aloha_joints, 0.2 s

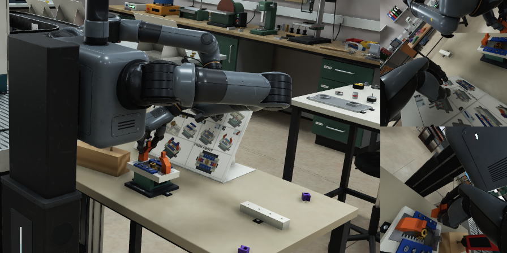R joints 76 56 -92 120 -51 64 64, 247 -1 141, -8 28 -96, -98 15 13, 5, tips 18 31 123, 25 61 124, 6 45 63, -14 43 57. L joints 89 48 -78 86 130 -66 -62, 560 5 208, 0 0 -100, 34 94 0, 19, tips 17 -29 123, 25 -64 125, 6 -64 125, -13 -41 67. Torso joints 701. Base. Camera -892 -1221 734, 71 64 -29, 69 -72 8
[1.552, 0.834, -1.368, 1.507, 2.270, -1.159, -1.077, 0.19, 0.017, -0.029, 0.123, 0.025, -0.064, 0.125, 0.006, -0.064, 0.125, -0.013, -0.041, 0.067, 1.331, 0.974, -1.604, 2.090, -0.889, 1.116, 1.118, 0.05, 0.018, 0.031, 0.123, 0.025, 0.061, 0.124, 0.006, 0.045, 0.063, -0.014, 0.043, 0.057, 0.701, 0.000, 0.000, 0.000]

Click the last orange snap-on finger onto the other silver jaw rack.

[1.552, 0.834, -1.368, 1.507, 2.270, -1.158, -1.077, 0.20, 0.017, -0.029, 0.123, 0.025, -0.065, 0.125, 0.006, -0.064, 0.125, -0.013, -0.041, 0.067, 1.356, 0.890, -1.576, 1.995, -0.856, 1.044, 1.212, 0.00, 0.023, 0.055, 0.114, 0.023, 0.037, 0.114, 0.006, 0.045, 0.063, -0.014, 0.043, 0.057, 0.701, 0.000, 0.000, 0.000]
